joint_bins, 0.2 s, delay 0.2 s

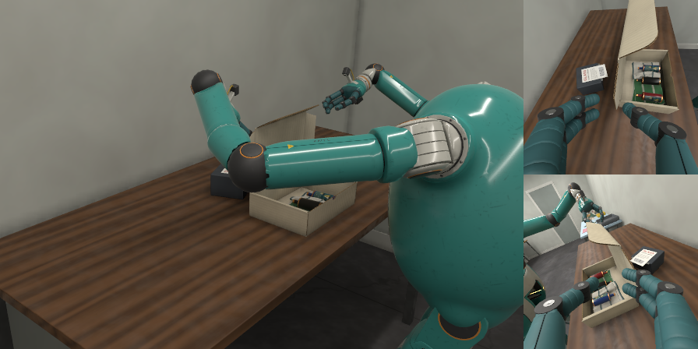R joints 39 56 7 82 -61 91 -134, 497 -298 272, 17 92 -36, 93 -27 -26, 32, tips 0 -25 145, 12 24 147, -12 24 146. L joints 72 61 -37 88 -73 73 -139, 557 145 271, 18 -68 -71, -98 -11 -14, 31, tips 0 25 146, 12 -23 146, -12 -23 146. Torso joints 473. Base. Camera -263 1205 704, 52 -76 -38, -82 -58 3

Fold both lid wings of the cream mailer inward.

145 132 113 129 105 130 109 65 128 128 128 128 128 128 128 128 128 128 128 128 128 128 128 128 64 128 128 128 128 128 128 128 128 128 128 128 128 128
